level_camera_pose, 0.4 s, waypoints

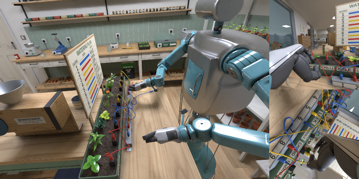R -58 515 860, -68 25 69, -71 1 -70, 12, tips 18 28 107, 17 66 107, 7 44 75. L 26 482 364, -64 65 41, 74 41 53, 12, tips 17 -28 106, 17 -66 108, 6 -44 74. Base. Camera 652, -4 54 84, 100 7 0
R485629465432525569429501430012t500500500i500500500m500500500 L507621341436565541574541553012t500500500i500500500m500500500 B500500500

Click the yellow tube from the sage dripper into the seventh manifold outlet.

R493624475416537539466519408013t500499500i500500501 Lt500501500m500500499
